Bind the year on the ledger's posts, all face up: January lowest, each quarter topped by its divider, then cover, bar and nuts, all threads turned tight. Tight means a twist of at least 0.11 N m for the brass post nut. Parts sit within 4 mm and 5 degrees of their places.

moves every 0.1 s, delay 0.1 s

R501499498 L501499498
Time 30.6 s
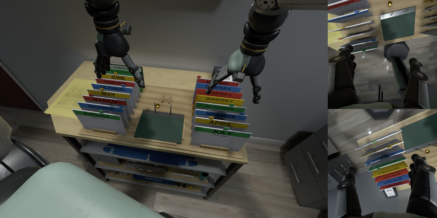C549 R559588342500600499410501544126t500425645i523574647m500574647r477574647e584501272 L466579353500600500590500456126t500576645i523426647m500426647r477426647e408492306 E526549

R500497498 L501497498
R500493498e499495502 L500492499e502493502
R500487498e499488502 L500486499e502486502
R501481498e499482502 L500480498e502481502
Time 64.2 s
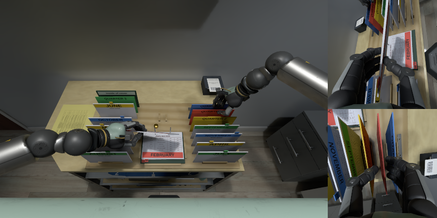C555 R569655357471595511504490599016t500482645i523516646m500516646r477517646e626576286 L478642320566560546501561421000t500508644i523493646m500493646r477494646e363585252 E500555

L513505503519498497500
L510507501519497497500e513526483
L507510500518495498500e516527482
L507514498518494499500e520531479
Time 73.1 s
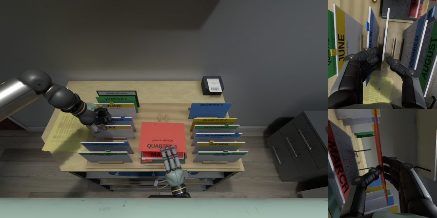C555 R505668310472481594508402483000t500493645i523507647m500507646r477507646e580635224 L434656338529595511503510401017t500518645i523484647m500484646r477484647e369580273 E500555

hold
hold
hold
R501501499498500500500
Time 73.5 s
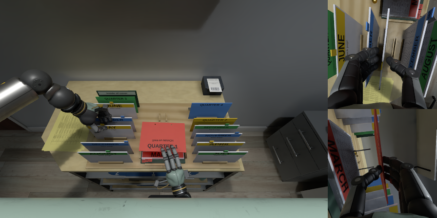C555 R505668310472481594508402483000t500493645i523507647m500507646r477507646e580635224 L434656338529595511503510401017t500518645i523484647m500484646r477484647e369580273 E500555

R502502499496499499500
R502503499495498499500
R502503499495498499500
R502504499
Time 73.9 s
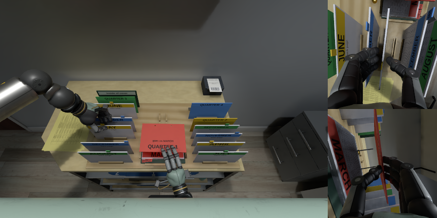C555 R506670310470487595507401489000t500493645i523507647m500507646r477507646e583634224 L434656338529595511503510401017t500518645i523484647m500484646r477484647e369580273 E500555

R501506499499499500500
R500509499 L501499499
R501510499e494502503
R501506499
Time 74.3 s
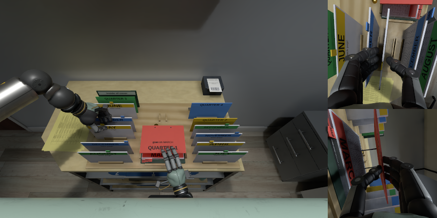C555 R506673310469490595507401491000t500493645i523507647m500507646r477507646e584634224 L434656338529595511503510401017t500518645i523484647m500484646r477484647e369580273 E500555

hold
hold
hold
R501502500493501498500t500516492i500490496m500491496r500490496
R501504500487501495500t500501500i500499500m500499500r500499500
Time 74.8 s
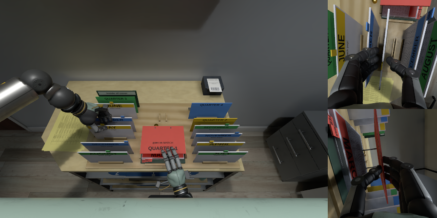C555 R506674310469489595507401491000t500493645i523507647m500507646r477507646e583634225 L434656338529595511503510401017t500518645i523484647m500484646r477484647e369580273 E500555

R501506501484500494500t500499500i500501500m500501500r500501500
R500507502484500494500
R500508503484501494500t500501499i500501500m500501500
R500508504484501494500t500500499i500502500m500501500r500501500
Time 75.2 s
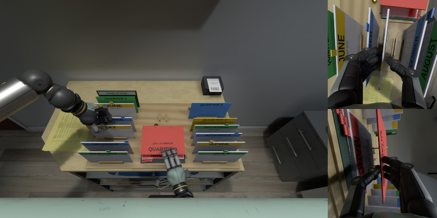C555 R506677311470513595498401513001t500490646i523507647m500508646r477509647e589632225 L434656338529595511503510401017t500518645i523484647m500484646r477484647e369580273 E500555

R500509504484500494500t500497499i500506500m500505500r500505500e506499507
R499509503484500494500t500493499i500509500m500510500r500509500e504500509
R499507503483501494500t500492499i500507500m500511500r500510500
R500504501485501495500m500505500r500506500
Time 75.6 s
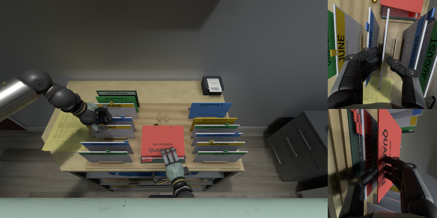C555 R505682312473537589490407536009t500486645i523512647m500513646r477513646e592632227 L434656338529595511503510401017t500518645i523484647m500484646r477484647e369580273 E500555

R501501495491500497500t500497499m500500501r500501500
R500499488m500498500r500498500
R501498482499500500500t500501500
R502496481499500501500
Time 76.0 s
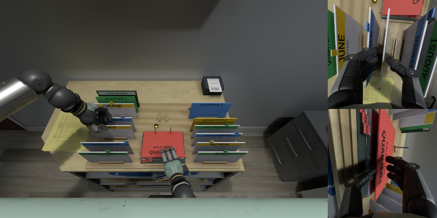C555 R505684310476551582485414549019t500480644i523516647m500517647r477518646e592631226 L434656338529595511503510401017t500518645i523484647m500484646r477484647e369580273 E500555

R505489489497498503500t500502500
R509482501495495506500
R516476513492494509500t500501500
R522471520489494511500
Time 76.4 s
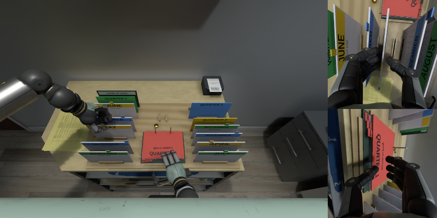C555 R507679306471554579488416553017t500481644i523516647m500517646r477517646e598629226 L434656338529595511503510401017t500518645i523484647m500484646r477484647e369580274 E500555

R525466523488494511500e556461537
R526463522488495510500e555454539
R528462521489497508500e548450536
R528463519489498506500
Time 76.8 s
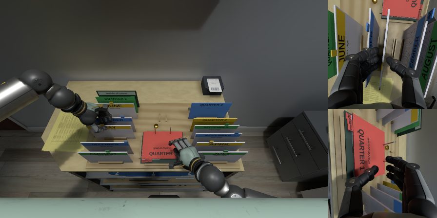C555 R516665315456560566495425566017t500482644i523516647m500516646r477516646e621613239 L434656338529595510503510401017t500518645i523484647m500484646r477484647e369580273 E500555

R532465516488499504500
R537470513487500502500
R542477509485501500500
R545483504484502498500
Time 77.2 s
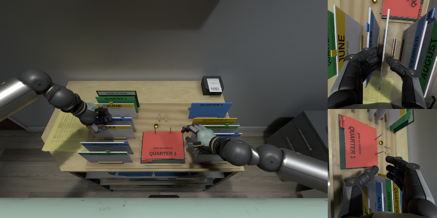C555 R530651321451568555499437577017t500482644i523516647m500516646r477516646e636590250 L434656338529595511503510401017t500518645i523484647m500484646r477484647e369580273 E500555

R545490498484503497500
R543495494483503496500
R541499492483503494500
R539501490484504494500
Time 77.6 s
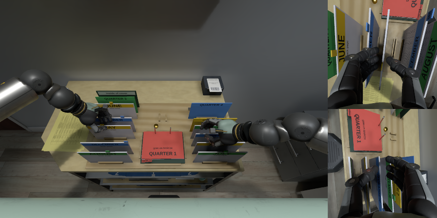C555 R549647321457581539500457590017t500482644i523516647m500516646r477516646e642574252 L434656338529595511503510401017t500518645i523484647m500484646r477484647e368580273 E500555

R536503489484504494500
R532503489485504494500 L500499499
R525504491487503494500
R518507493489502495500
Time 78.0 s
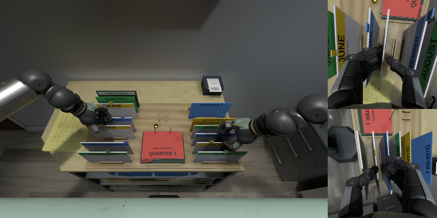C555 R567648316468593518503482598017t500482644i523516647m500516646r477516646e643569253 L434656338529595511503510401017t500518645i523484647m500484646r477484647e368580273 E500555

R508514496493501497500
R502519498
R500513499
hold
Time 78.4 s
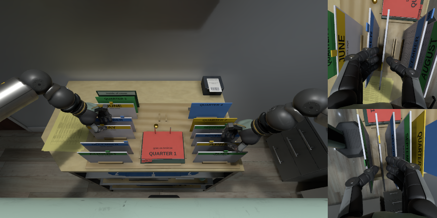C555 R571654314471595511504490599017t500482644i523516647m500516646r477516646e642572255 L434656338529595511503510401017t500518645i523484647m500484646r477484647e368580273 E500555

hold
hold
hold
hold
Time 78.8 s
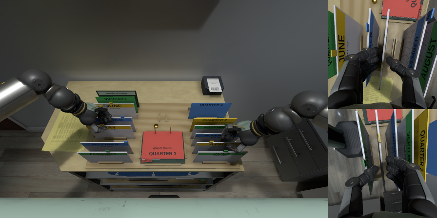C555 R571655314471595511504490599017t500482644i523516647m500516646r477516646e642572255 L434656338529595511503510401017t500518645i523484647m500484646r477484647e368580273 E500555

R499500499
R498500499
R499499499
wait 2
R500514499i500497499m500499500r500499500
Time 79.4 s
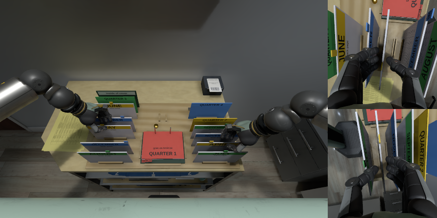C555 R570655314471595511504490599017t500482644i523516647m500516646r477516646e642573255 L434656338529595511503510401017t500518645i523484647m500484646r477484647e368580273 E500555

R500525500t500504500i500494499m500496500r500496500
R500519500
Ri500496500m500496500r500495500
Rt500504500i500496500m500495500r500495500
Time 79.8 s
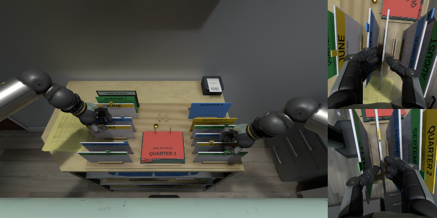C555 R570662315471595511504490599012t500484644i523512646m500514646r477514646e641576255 L434656338529595511503510401017t500518645i523484647m500484646r477484647e368580273 E500555

R499499498t500504500i500496500r500495500
Ri500496500m500495500r500495500
Rt500504500i500496500m500495500r500495500
Rt500499500i500496500m500495500r500496500
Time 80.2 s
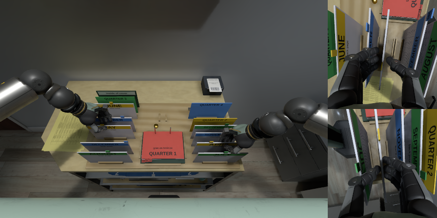C555 R570662315471595511504490599003t500488644i523508646m500509647r477508647e641576255 L434656338529595511503510401017t500518645i523484647m500484646r477484647e368580273 E500555

R500498499t500510495i500495497m500495497r500495497
R500494499t500523487i500490494m500490494r500489494
R500489499t500532480i500485492m500486492r500485492
R500483499t500529481r500485492
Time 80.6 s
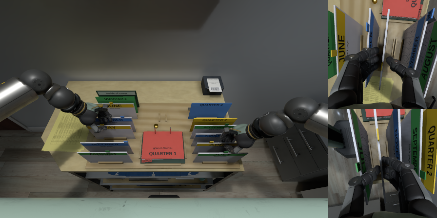C555 R570661314471595511504490599000t500489644i523506646m500506646r477506646e641576255 L434656338529595511503510401017t500518645i523484647m500484646r477484647e368580273 E500555

R498478499501500501500r500484492
R488479498504499505500t500528482i500484492m500485493
R477482496507497510500
R467487493509494513500
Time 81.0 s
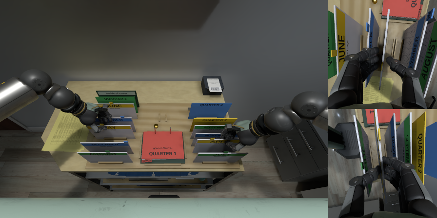C555 R568653314468594513504487599000t500491643i523506646m500506646r477506646e642572254 L434656337529595511503510401017t500518645i523484647m500484646r477484647e368580272 E500555

R461492491510493514500
R458497489511494514500
R459499488512495514500
R462500488513495514500
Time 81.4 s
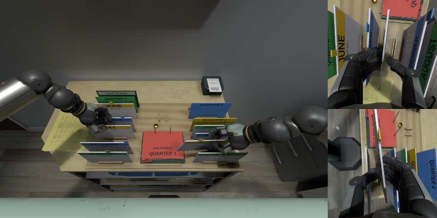C555 R551650312449583522499473596000t500491643i523506646m500506646r477506646e644570249 L434656338529595511503510401017t500518645i523484647m500484646r477484647e368580273 E500555

R465501489514496513500e499507492
R469501490515497511500
R473502492517499509500
R478504495518501508500
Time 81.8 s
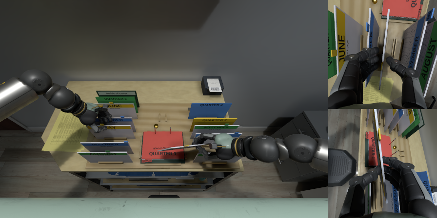C555 R535650308434567534499454589000t500491643i523506646m500506646r477506646e643573245 L434656338529595511503510401017t500518645i523484647m500484646r477484647e368580273 E500555

R482504497518502506500
R484504498518503504500
R486503500519504503500
R487503501519505502500
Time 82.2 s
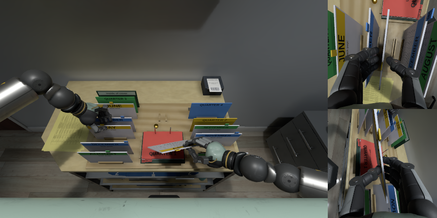C555 R527651307429549551506433574000t500491643i523506646m500506646r477506646e640584240 L434656338529595511503510401017t500518645i523484647m500484646r477484647e368580273 E500555

R488503501518505501500
R489504502518506500500
R490505503518508499500
R489507502517509499500
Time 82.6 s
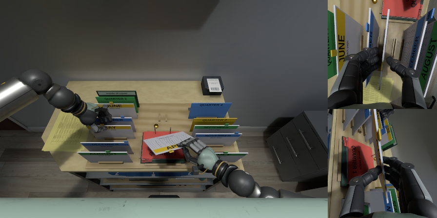C555 R521652309433531568512415552000t500491643i523506646m500506646r477506646e633598234 L434656338529595511503510401017t500518645i523484647m500484646r477484647e369580273 E500555

R488509501517509499500
R487511500516509498500
R486513499516510498500
R486513499515511498500e459533488
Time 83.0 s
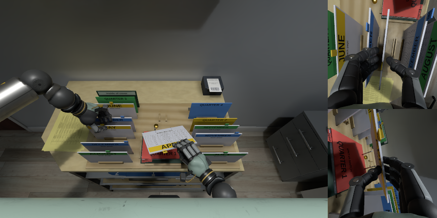C555 R516656310444514582515405527000t500491643i523506646m500506646r477506646e620613227 L434656338529595511503510401017t500518645i523484647m500484646r477484647e369580273 E500555

R486515499515511497500
R486516499514511496500
R486517499514512496500t500527483i500483491m500484492
R488514498512511497500
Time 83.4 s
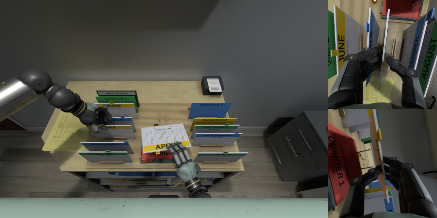C555 R511662311458497591513401502000t500491643i523506646m500506646r477506646e601626221 L434656338529595511503510401017t500518645i523484647m500484646r477484647e369580273 E500555

R491511498509508498500
R495508498506506498500
R499506499503504499500
R500503499
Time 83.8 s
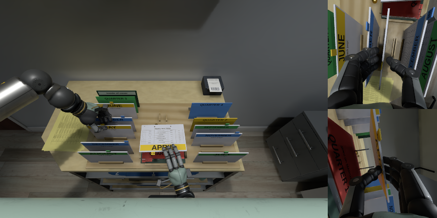C555 R507667310470484594508401486000t500491643i523506646m500506646r477506646e584633218 L434656338529595511503510401017t500518645i523484647m500484646r477484647e369580273 E500555

R501500499
hold
hold
R501499499501500500500
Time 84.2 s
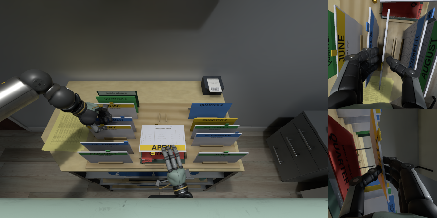C555 R506668310472484595507401485000t500491643i523506646m500506646r477506646e582633218 L434656338529595511503510401017t500518645i523484647m500484646r477484647e369580273 E500555

hold
R501502500502500501500
R501506500505500502500
R501507499506499501500
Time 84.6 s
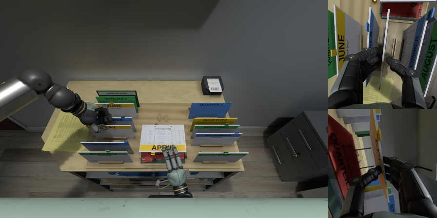C555 R507669311472480594509402482000t500491643i523506646m500506646r477506646e579634218 L434656338529595511503510401017t500518645i523484647m500484646r477484647e369580273 E500555

R501506499
R501506499t500526484r500483491
R501508499
R501508499
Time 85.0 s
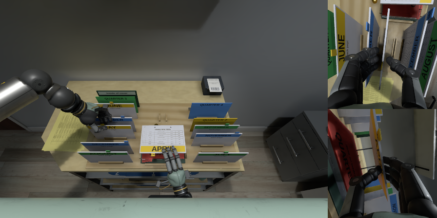C555 R507672310471477593509403479000t500491643i523506646m500506646r477506646e576635219 L434656338529595511503510401017t500518645i523484647m500484646r477484647e369580273 E500555

hold
hold
hold
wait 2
R502500499
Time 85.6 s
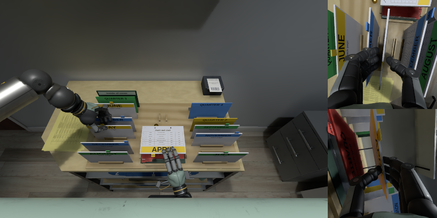C555 R507674310471477593509403479000t500491643i523506646m500506646r477506646e575635219 L434656338529595511503510401017t500518645i523484647m500484646r477484647e369580273 E500555

hold
hold
hold
R501500499493501498500t500514493i500491496m500492496r500491496 L501512500t500496500i500504500m500503500r500504500
R501502500487501496500t500501500i500499500m500499500r500499500 L502524500t500495500i500505500m500504500r500505500
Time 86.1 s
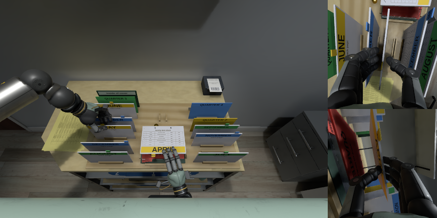C555 R507674310471478593509403479000t500491643i523506646m500506646r477506646e575635219 L434656338529595511503510401017t500518645i523484647m500484646r477484647e369580273 E500555

R501503500485500495500t500499500i500501500m500501500r500501500 L502518500500501500500t500495500i500505500m500505500r500505500
R501504499484500495500 Lt500495500i500505500m500505500r500505500
R501505500484500495500t500500499i500501499m500501499r500501499e519495502 Lt500495500i500505500m500505500r500505500
R501505501484500495500t500500499e515496504 Lt500495500i500505500m500505500r500505500
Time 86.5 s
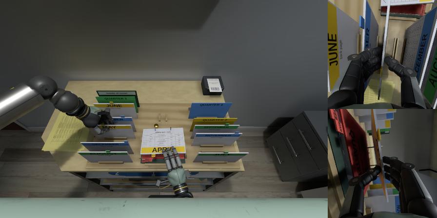C555 R507676311471500596502400501001t500489644i523508646m500508646r477508647e584633217 L434663338529595510502510401007t500513645i523489647m500489646r477489647e370583273 E500555

R500506502484500495500t500496500i500505500m500505500r500505500e511497503 Lt500495500i500505500m500505500r500505500
R500508502484500495500t500492501i500507501m500507501r500508501e507498503 Lt500498499i500501499m500501500r500501499
R500508502484500495500t500491501i500507501m500507501r500507500 Lt500487493i500507496m500506497r500507496
R500507502484500494500t500491501r500504500 L501500499t500475485i500513493m500512494r500513493
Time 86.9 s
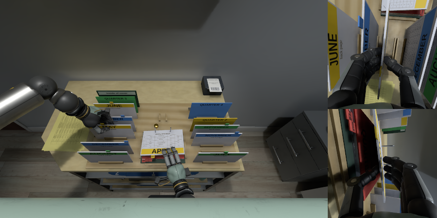C555 R506680312472526593494403525009t500485644i523512646m500512646r477512646e589631219 L434663338529595510502510401001t500511646i523492647m500492647r477493647e370583273 E500555

R500505502485500495500 Lt500468478i500518491m500517491r500518491
R500502501486500496500t500496501 L501498499
R500500495491500497500 L501494499t500470480
R500500488t500498501 L501488499
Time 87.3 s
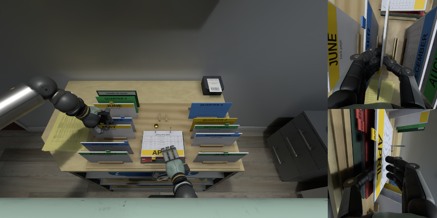C555 R506683313475548584487412546020t500478645i523516647m500516647r477516646e590631220 L434663338529595510502510401000t500508644i523493646m500493646r477493646e370583273 E500555

R501499482499500500500 L501482498
R502496480t500499501 L503478498501500500500
R506486485500496504500 L515475496504502496500
R512476494499493508500t500502500 L528475494507504492500
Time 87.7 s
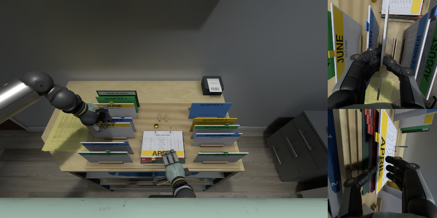C555 R506682306475552582486414550021t500477645i523516647m500516647r477516646e591630216 L435656338529595511502511401000t500508644i523493646m500493646r477493646e369580273 E500555

R520469504497490510500t500504500e557474521 L539479490510505490500
R525463512495488512500t500505499 L546484487512505489500
R527460519492488512500 L546487485513505489500
R527460524489490510500 L544488484514505488500
